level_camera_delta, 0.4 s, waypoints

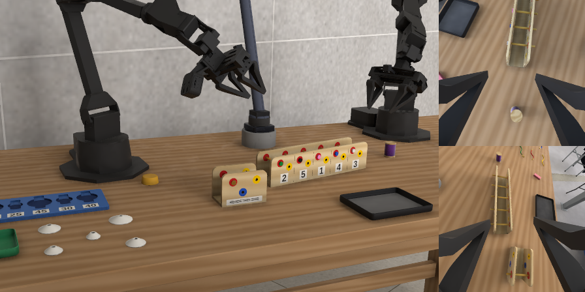R 75 192 1164, 70 69 16, 49 -31 -82, 60. L 418 256 1347, -45 83 -34, -59 1 81, 66. Camera 404, 0 26 97, 100 -1 0

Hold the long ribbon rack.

R535500506455445490501 L482555508503507492500
